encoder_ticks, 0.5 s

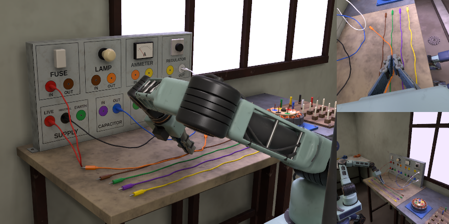R joints -87 63 -89 114 23 56 71, 454 15 53, 15 -68 -71, -98 -22 0, 3. Torso joints 221. Base. Camera -421 831 504, 74 -62 -28, -64 -77 2
1061,2765,1038,3340,2309,2691,2854,3,221,0,0,2048

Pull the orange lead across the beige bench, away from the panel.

931,2765,998,3458,2306,2686,2873,0,220,0,0,2048
